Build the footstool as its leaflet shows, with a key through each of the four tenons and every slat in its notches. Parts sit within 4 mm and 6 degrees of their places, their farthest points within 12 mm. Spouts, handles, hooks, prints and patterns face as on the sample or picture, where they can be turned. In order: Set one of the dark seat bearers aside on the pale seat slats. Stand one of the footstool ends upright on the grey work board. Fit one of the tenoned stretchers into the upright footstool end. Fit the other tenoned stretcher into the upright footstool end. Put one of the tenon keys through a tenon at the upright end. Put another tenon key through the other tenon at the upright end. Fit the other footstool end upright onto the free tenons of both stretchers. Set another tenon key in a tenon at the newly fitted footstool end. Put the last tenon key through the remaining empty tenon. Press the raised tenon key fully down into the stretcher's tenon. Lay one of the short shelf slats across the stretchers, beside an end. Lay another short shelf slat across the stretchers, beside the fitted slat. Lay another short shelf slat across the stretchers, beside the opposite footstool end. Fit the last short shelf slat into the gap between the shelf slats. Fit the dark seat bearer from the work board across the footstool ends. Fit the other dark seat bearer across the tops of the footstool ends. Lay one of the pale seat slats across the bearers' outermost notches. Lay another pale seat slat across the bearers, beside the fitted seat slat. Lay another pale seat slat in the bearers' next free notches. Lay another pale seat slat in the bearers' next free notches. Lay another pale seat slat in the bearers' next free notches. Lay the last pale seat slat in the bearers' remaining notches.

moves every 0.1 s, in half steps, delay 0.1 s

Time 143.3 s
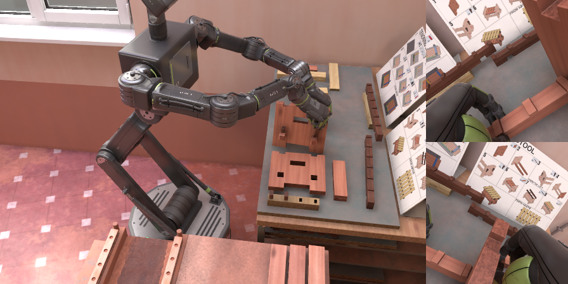C540 R586764578505599509595498470000t516542622i515563625m506545563r490543556l478541551e500708533 L597782614495599486403499526017t515470624i524439626m506438625r490458556l478459551e533743691

R494526497t505534479i511450467l500501499
R493528496t504530481i512448465
R493526498t503526484
R493522498t502522486
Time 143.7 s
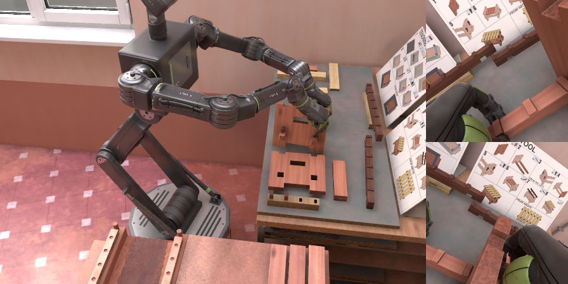C540 R586767578505599509595497470000t517552618i515571626m506545563r490543556l478542551e500710533 L597782614495599486403499526017t515470624i524439626m506438625r490458556l478459551e533743691

hold
Rt502521488
Rt504526482i512445469
hold
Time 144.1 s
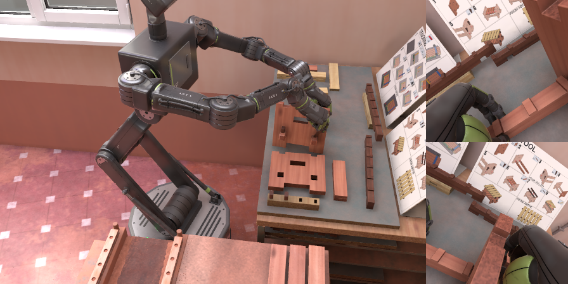C540 R586767578506599509595497470000t517552617i515571625m506545563r490543556l478542551e500710533 L597782614495599486403499526017t515470624i524439626m506438625r490458556l478459551e533743691

hold
R494518497t504524484i512444469
R494516497
R494512497
R494508497
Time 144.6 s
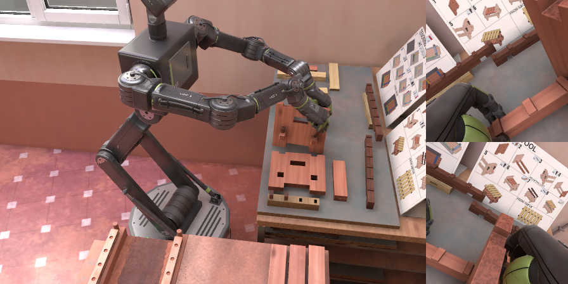C540 R586767578506599509596497471000t517554616i514572625m506545563r490543556l478542551e500710533 L597782614495599486403499526017t515470624i524439626m506438625r490458556l478459551e533743691

R494504500500500500500
R494502500
R494500500
hold
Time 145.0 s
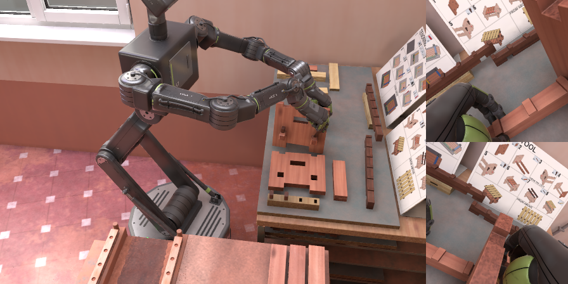C540 R586767578506599509596497471000t517553617i514572625m506545563r490543556l478542551e499710532 L597783614495599486403499526017t515470624i524439626m506438625r490458556l478459551e533743691

R496500498500502500500
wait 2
Rt503522486i511446472
Rt502518490i510449477
R496498498t502515492i509452480
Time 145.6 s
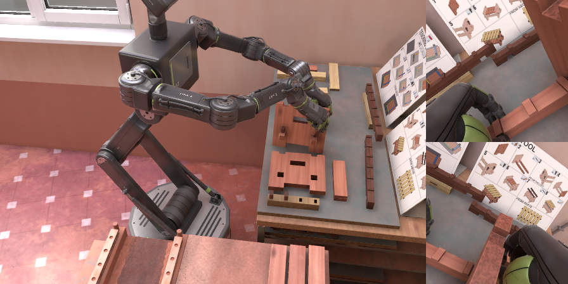C540 R586767578506599509595497470000t517553617i514572625m506545563r490543556l478542551e499710532 L597783614495599486403499526017t515470624i524439626m506438625r490458556l478459551e533743691

Rt501514493i508455482
R499498499t501514493i508458483
R497498500t500510495i506464487
R497496500t500507497i505471491 Lt503480493m499509497r500499500
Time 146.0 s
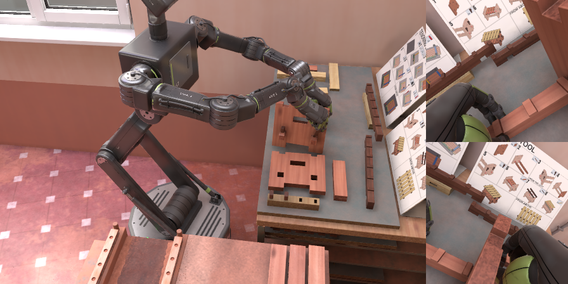C540 R586766578506599509595497470000t517549619i514569626m506545562r490543556l478542551e499710532 L597782614495599486403499526017t515470624i524439626m506438625r490458556l478459551e533742691

R496496498t498503499i503479494
R497496500t498501500i502483496
R496496501t498499501i501487497
R496496501t498500500i501490497m500500501l501499501
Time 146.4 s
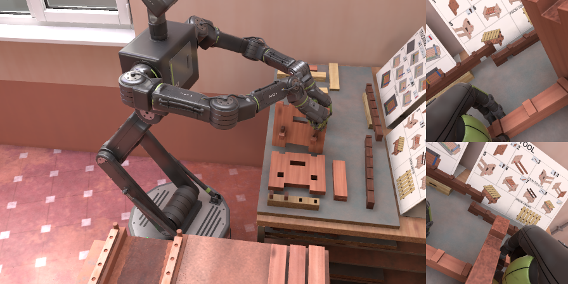C540 R586765578506599509595497470000t517543622i515565626m506545562r490543556l478542551e499709532 L597783614495599486403499526017t515470624i524439626m506438625r490457556l478459551e533743691

R497496500t499500500i501493498m500500502r500499501
Rt499500500i501494499m500500503r500499502l501499502
Rt499500500i501495499m500499504r500499503l501499503
Ri500496499m500499504r500499504l501499503
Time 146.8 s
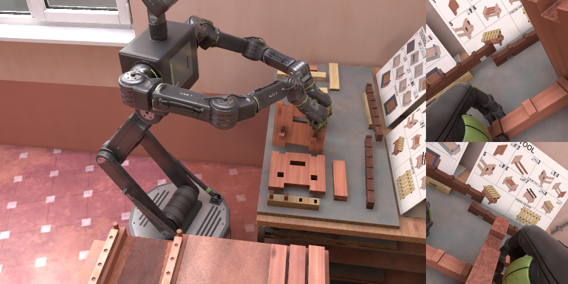C540 R586765578506599509595497470000t516538624i516563626m506545564r490542557l478541552e499709532 L597783614495599486403499526017t515470624i524439626m506438625r490457556l478459551e533743691

Rt500503499i500495499m500499504r500499504l500499503
Rt502512496i501491497r500499502
R494500500t503521491i502485495m500501500r500500499l500500499
Rt504525488i503481493m500500497r500500497
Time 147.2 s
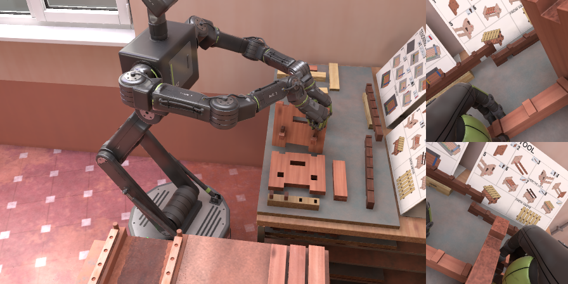C540 R586765578506599509595497470000t516538624i515562626m506543569r490541562l478540556e499709532 L597783614495599486403499526017t515470624i524439626m506438625r490457556l478459551e533742691

R493502498t504525488i504480493m500500497l501501498
R493502498t504526487i504478492m500500497r500501497l501501498
R493504498i504477491m500500497l500501498
R492506500t503522489m500501498r500501498
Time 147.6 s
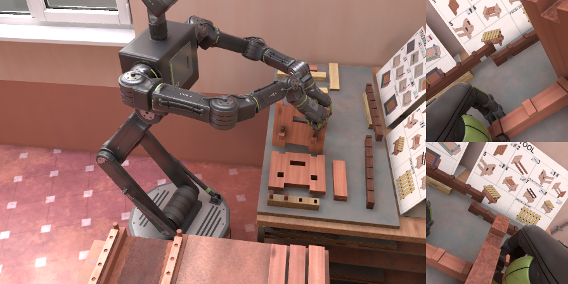C540 R585765578506599509595497470000t517542622i516563626m507544566r490541558l479541553e499709531 L597783614495599486403499526017t515470624i524439626m506438625r490457556l478459551e533742691

R490506501t503520490i502478492m500501498l500501499
R491508503e500500503
R493510501t503521489i502478492r499501499e503500506
R492512500
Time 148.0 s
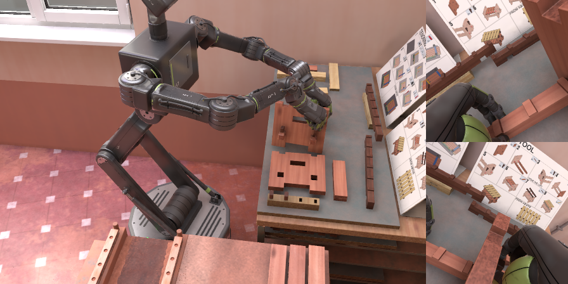C540 R585766578507599509595496470000t517543622i515564626m507545563r490542557l478542551e499709531 L597782614495599486403499526017t514470624i524439626m506438626r490457556l478459551e533742691

R492514500t503519490i504477492 L497498500
R493514498t504523488i505474491
Rt504524487i505472490
Ri503470489
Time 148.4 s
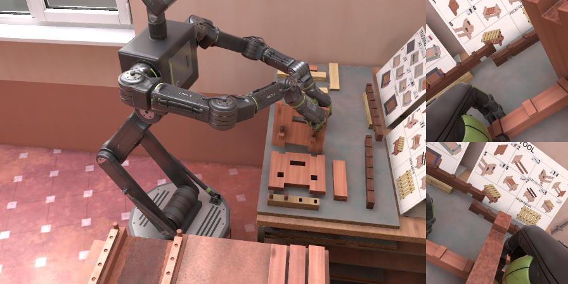C540 R584766578507599509595496470000t518545620i517566627m507545563r489543556l478542551e499709531 L597782614495599486403499526017t514470624i524439626m506438625r490457556l478459551e533742691

R496510501500500503500t500519490i499469488
R496510504
Rt502517491i501471489 Lt505480493i498510496m500510495
Rt503513494i504479494
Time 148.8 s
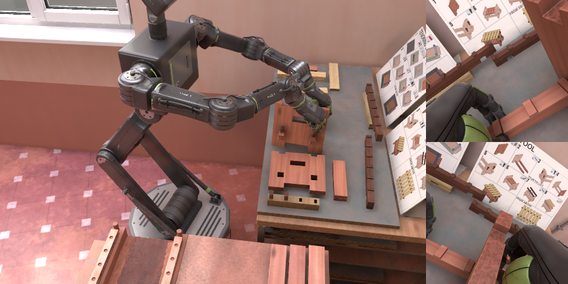C540 R584767579507599509595496470000t517547620i514567627m507545563r489543556l478542551e499709531 L597782614495599486403499526017t514470624i524439626m506438625r490457556l478459551e533742691

R494508497t501505498i501493498
R497506497t500499500i500501500
R500500497t500497500i499503500
R506494497500500500500t499495500i499504499
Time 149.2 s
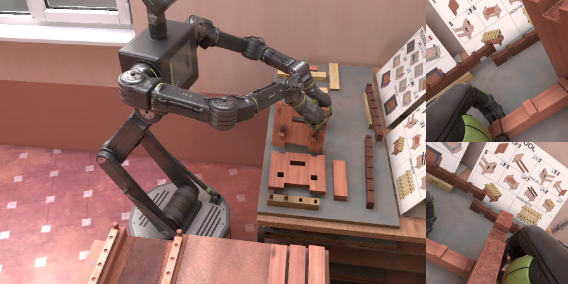C540 R584767578506599509595497470000t518546620i515569627m507545563r489543556l478542551e499710531 L597782614495599486403499526017t515471624i524439625m506439625r490457556l478459551e533742691

R507490496t498484503i500505499m500499505r500498503l501498503
R506488497t498480503i501501499m500498507r501497504l500499503
R504484499i501498500m500499507r500498507l500498505
R504480499t499494501m500500506l500499503
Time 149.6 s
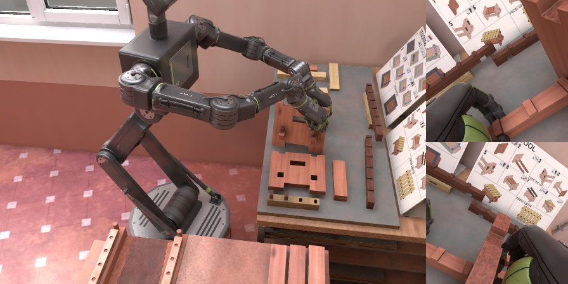C540 R586766578506599509595497470013t516530623i515573626m507543567r490541559l478540554e499709532 L597783614495599486403499526017t515471624i524439625m506439625r490457556l478459551e533742691

R503478500i500498500r500500504l500500503
R499476501l501500502
R496476504i500499499m500501502r500500502
R493478504l501500501
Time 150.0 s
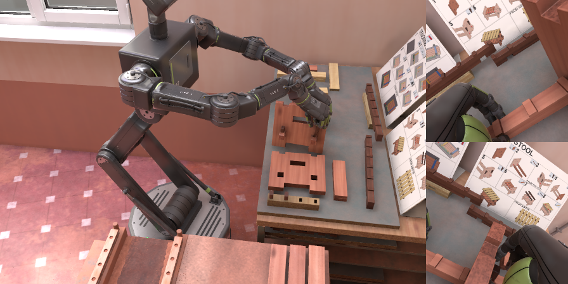C540 R587762578506599509595497470018t515524624i515570626m507543573r490540565l478540558e500707533 L597783614495599486403499526017t515471624i524439625m506439625r490457556l478459551e533742691

R487484507500500497500i500499500l500500501
R483490505499500496500
R480496505496500496500
R480500505496500496500e500494497
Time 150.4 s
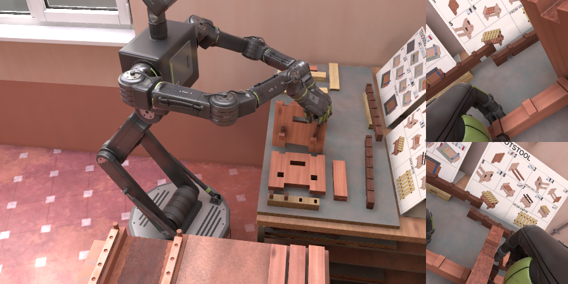C540 R585759580507599508595495470017t515524624i515570626m507544574r490540566l478540559e499706532 L597783614495599486403499526017t515471624i524439625m506439625r490457556l478459551e533742691

R483502505499500496500
R489500503500500497500
R494498500499500499500
hold
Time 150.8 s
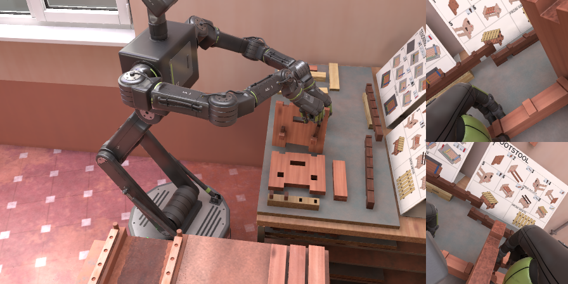C540 R582760581510599507595492470017t515524624i515569626m507544574r490540566l478539559e499705530 L597783614495599486403499526017t515471624i524439625m506439625r490457556l478459551e533742691

hold
hold
R497498500
R499500499
R501502499501498499500
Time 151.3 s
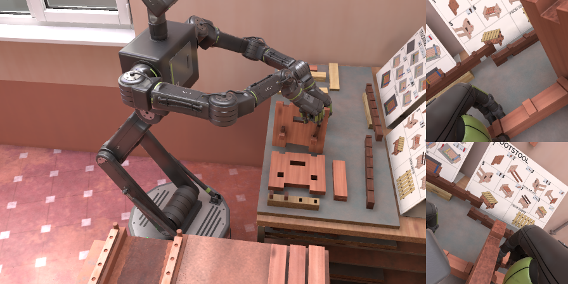C540 R582760581510599506595492470017t515524624i515569626m507544574r490540566l478539559e499705530 L597782614495599486403499526017t515471624i524439625m506439625r490457556l478459551e533742691

R503504497
R500506497
R496506498
R492508500
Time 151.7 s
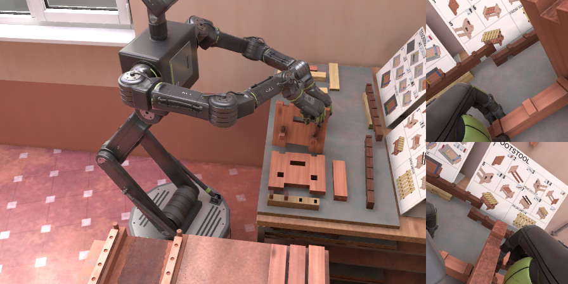C540 R583761580511599507595491471017t515524624i515569626m507544574r490540566l478539559e499706530 L597782614495599486403499526017t515471624i524439625m506439625r490457556l478459551e533742691

R490510498
R489510500
R487512501
R486512500i500497499 Lt503480493i498509497m499509496
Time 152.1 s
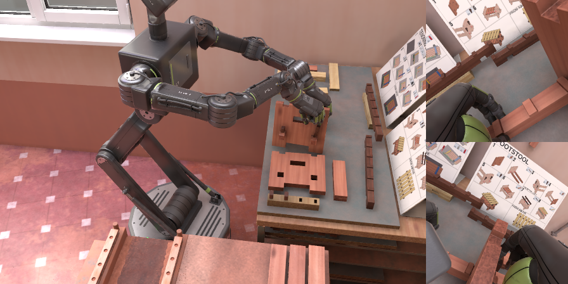C540 R583761580512599506595490471019t515524624i515572626m507544575r490540566l478539559e499706530 L597782614495599486403499526017t515471624i524439625m506439625r490457556l478459551e533742691

R484514501i500495499
R484514501
R484516501i500492499
R486516500i501491499
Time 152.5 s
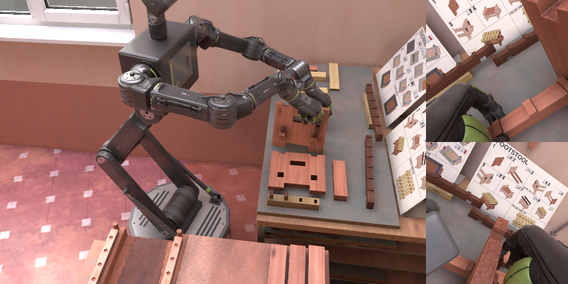C540 R581761581513599506595489471020t515524624i514574626m507544575r490540566l478539559e498706529 L597782614495599486403499526017t515471624i524439625m506439625r490457556l478459551e533742691

R487516501i501490499
hold
Ri501493499
hold
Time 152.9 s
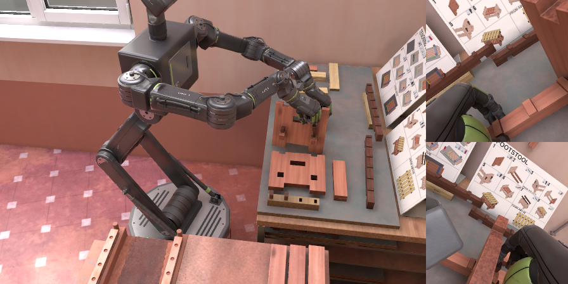C540 R580761581513599506595490471015t515524624i515565624m507544575r490540566l478539559e498706528 L597782614495599486403499526017t515471624i524439625m506439625r490457556l478459551e533742691

Ri500500501
Ri499503502
Ri499505502
Rt500494500i499513502
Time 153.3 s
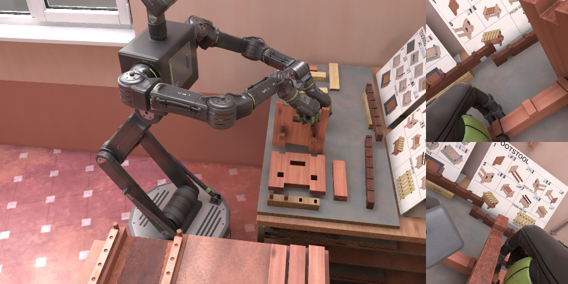C540 R580761581512599506595490471013t515525624i516562624m507544575r490540566l478539559e498707529 L597782614495599486403499526017t515471624i524439625m506439625r490457556l478459551e533742691

R494512497t500493501i499517502
R497508497t500494500i499519501
R499504496i499517501
R499496499501500501500t500499500i500510500
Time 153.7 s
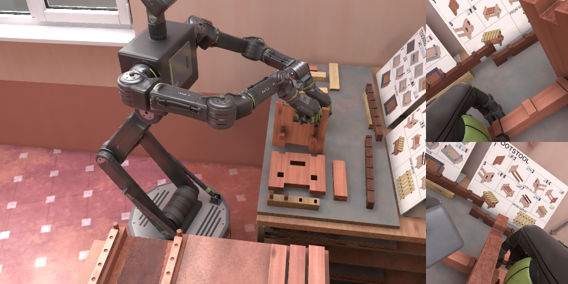C540 R580761581512599506595491471028t515518624i515578625m507544575r490540566l478539559e498707529 L597782614495599486403499526017t515471624i524439625m506439625r490457556l478459551e533742691

R500490492506498500500i500505500
R503488486513498502500i500496500
R506496477521498505500i500493500
R509504472527498508500i500493500
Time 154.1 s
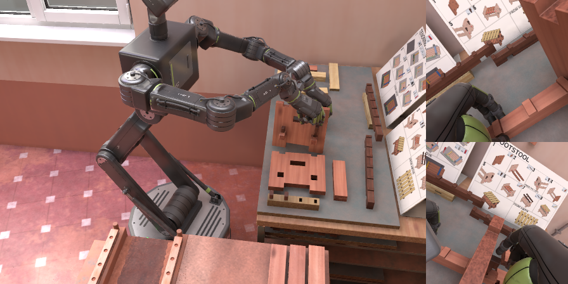C540 R581760579510599513596494471031t515517624i515582625m507544575r490540566l478539559e497707526 L597783614495599486403499526017t515471624i524439625m506439625r490457556l478459551e533742691

R508518473530498502500e485524473
R503528480530500496500
R500536486528500492500
R500536489527500491500
